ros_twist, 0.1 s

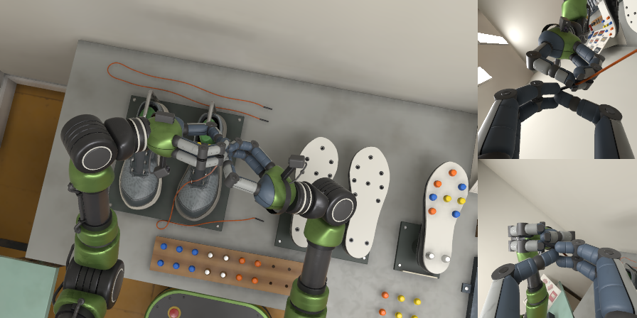R 620 3 508, 42 90 13, 67 -20 -72, 0, tips 0 -6 130, 12 6 131, -12 5 131. L 624 -10 537, 0 -100 -2, 65 1 -76, 0, tips 0 5 128, 12 -5 130, -12 -5 130. Base. Camera 489 -66 1452, 13 4 -99, 19 -98 -1

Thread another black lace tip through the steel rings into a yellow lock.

right_twist: {linear: {x: 0.000, y: 0.000, z: 0.000}, angular: {x: 0.00, y: 0.00, z: 0.00}}
right_gripper: {position: 0.000}
right_thumb: {thumb_x: 0.000, thumb_y: 0.000, thumb_z: 0.000}
right_index: {index_x: 0.000, index_y: 0.000, index_z: 0.000}
right_middle: {middle_x: 0.000, middle_y: 0.010, middle_z: -0.004}
left_twist: {linear: {x: 0.000, y: 0.000, z: 0.000}, angular: {x: 0.00, y: 0.00, z: 0.00}}
left_gripper: {position: 0.000}
left_thumb: {thumb_x: 0.000, thumb_y: 0.000, thumb_z: 0.000}
left_index: {index_x: 0.000, index_y: 0.000, index_z: 0.000}
left_middle: {middle_x: 0.000, middle_y: 0.000, middle_z: 0.000}
cmd_vel: {linear: {x: 0.000, y: 0.000}, angular: {z: 0.00}}
